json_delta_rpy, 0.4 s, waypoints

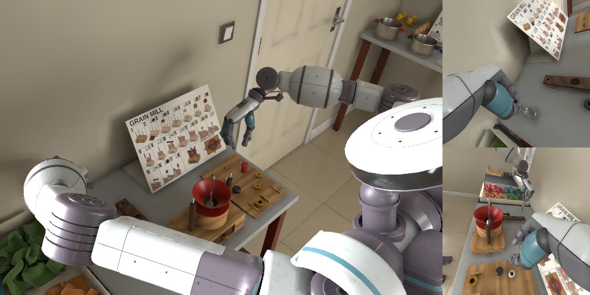R 678 -301 1001, -27 14 -95, 47 88 0, 24, tips 21 36 153, 30 80 155, 6 80 154. L 907 225 892, 1 0 -100, -71 71 0, 0, tips 19 -44 153, 25 -72 155, 9 -54 85. Base. Camera -22 675 1992, 47 -59 -65, -72 -69 11

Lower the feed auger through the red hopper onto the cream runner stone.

{"right": {"position": {"x": -0.3, "y": -0.1, "z": 0.3}, "thumb": {"thumb_x": 0.1, "thumb_y": 0.1, "thumb_z": 0.0}, "middle": {"middle_x": 0.0, "middle_y": 0.6, "middle_z": 0.1}}, "left": {"position": {"x": -22.3, "y": -20.8, "z": 44.9}, "rotation": {"roll": 0.0, "pitch": 0.0, "yaw": -6.1}, "thumb": {"thumb_x": 5.5, "thumb_y": -15.6, "thumb_z": -4.8}, "index": {"index_x": 1.6, "index_y": 14.5, "index_z": -5.0}, "middle": {"middle_x": 0.0, "middle_y": -1.1, "middle_z": -5.6}}, "base": {"forward": 0.2, "left": 0.0, "turn_left": 0.0}}
